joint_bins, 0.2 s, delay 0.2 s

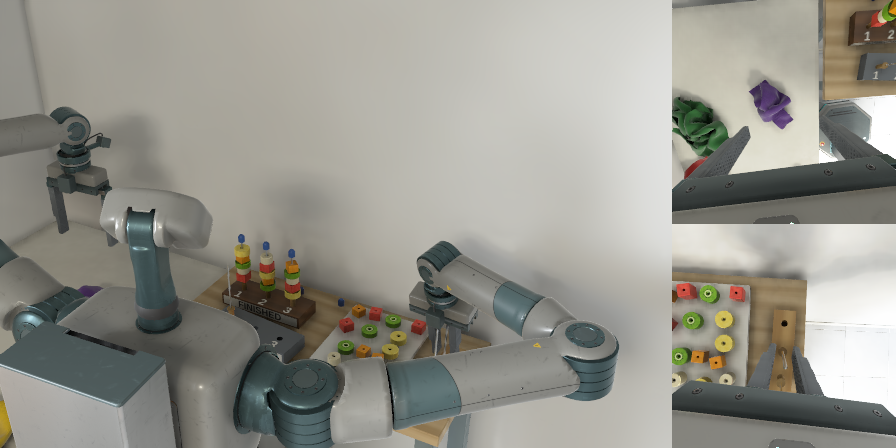R joints 98 61 -95 123 -101 84 -107, 562 -323 80, 26 -4 -96, -16 -99 0, 30. L joints -8 116 16 112 117 -86 27, 446 494 229, 0 0 -100, 0 -100 0, 128. Torso joints 610. Base. Camera -693 -616 1090, 80 35 -49, 40 -91 1

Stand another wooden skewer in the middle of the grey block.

128 128 128 128 128 128 128 0 128 128 128 128 128 128 128 255 128 128 128 128
